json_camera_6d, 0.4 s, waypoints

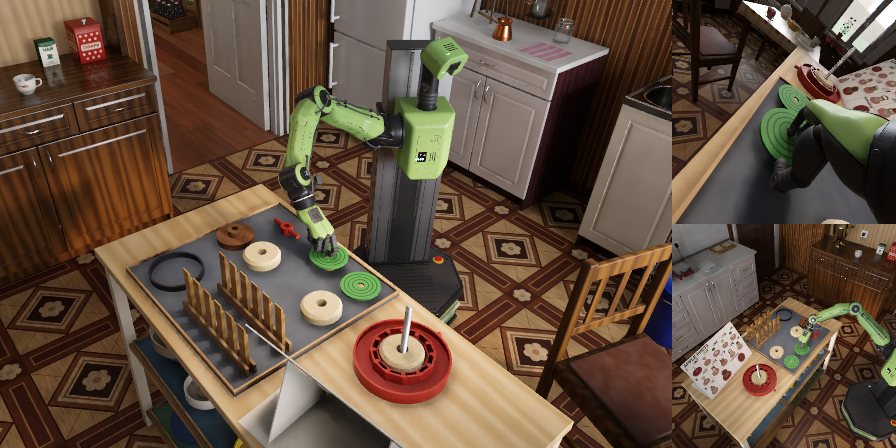R -40 76 1667, -3 81 59, 64 47 -61, 24, tips 17 20 107, 16 75 107, 6 44 65, -10 42 57. Base. Camera 1093, 3 -80 -59
{"arm": {"position": [-0.040, 0.076, 1.667], "rotation": [0.771, -0.356, 0.528, 0.636, 0.473, -0.610], "gripper": 0.024, "thumb": [0.017, 0.020, 0.107], "index": [0.016, 0.075, 0.107], "middle": [0.006, 0.044, 0.065], "ring": [-0.010, 0.042, 0.057]}, "base": [0.000, 0.000, 0.000]}

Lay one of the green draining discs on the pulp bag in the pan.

{"arm": {"position": [-0.041, 0.075, 1.666], "rotation": [0.770, -0.356, 0.529, 0.637, 0.473, -0.609], "gripper": 0.009, "thumb": [0.017, 0.032, 0.104], "index": [0.018, 0.063, 0.103], "middle": [0.007, 0.045, 0.062], "ring": [-0.010, 0.042, 0.057]}, "base": [0.000, 0.000, 0.000]}
